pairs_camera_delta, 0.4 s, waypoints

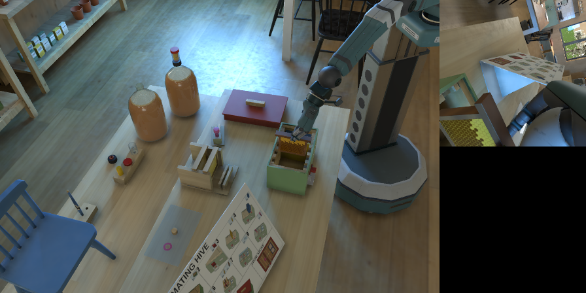R 267 -40 1402, -38 50 78, -32 72 -61, 6, tips 16 32 124, 16 62 125, 7 45 63. Base. Camera 2065, -8 -67 -74

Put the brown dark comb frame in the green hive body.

position x=+1 y=+10 z=+10 rotation rx=+0.2 ry=+0.4 rz=-0.3 grip=-6 thumb thumb_x=+2 thumb_y=+13 thumb_z=-4 index index_x=+1 index_y=-12 index_z=-4 middle middle_x=+0 middle_y=+0 middle_z=+0 | base forward=+0 left=+0 turn_left=+0.0
